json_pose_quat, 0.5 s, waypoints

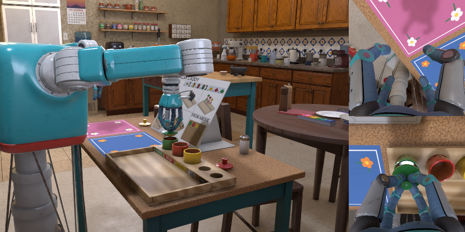R 431 -211 888, 0 2 -100, -84 -54 -1, 11, tips 0 -12 123, 11 0 122, 0 12 123, -13 0 123. L 347 251 952, -1 1 -100, 100 0 -1, 75, tips 0 44 123, 44 0 123, 0 -44 123, -44 0 123. Base. Camera -313 -1093 1183, 64 74 -21, 76 -65 1
{"right": {"position": [0.431, -0.211, 0.888], "rotation": [0.009, -0.876, 0.482, 0.006], "gripper": 0.011, "thumb": [0.000, -0.012, 0.123], "index": [0.011, 0.000, 0.122], "middle": [0.000, 0.012, 0.123], "ring": [-0.013, 0.000, 0.123]}, "left": {"position": [0.347, 0.251, 0.952], "rotation": [0.004, -0.708, -0.706, 0.000], "gripper": 0.075, "thumb": [0.000, 0.044, 0.123], "index": [0.044, 0.000, 0.123], "middle": [0.000, -0.044, 0.123], "ring": [-0.044, 0.000, 0.123]}, "base": [0.000, 0.000, 0.000]}

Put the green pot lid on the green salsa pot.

{"right": {"position": [0.435, -0.212, 0.871], "rotation": [0.009, -0.876, 0.482, 0.028], "gripper": 0.000, "thumb": [0.000, -0.002, 0.117], "index": [-0.003, 0.000, 0.114], "middle": [0.000, -0.004, 0.114], "ring": [0.003, 0.000, 0.114]}, "left": {"gripper": 0.076, "ring": [-0.045, 0.000, 0.123]}}
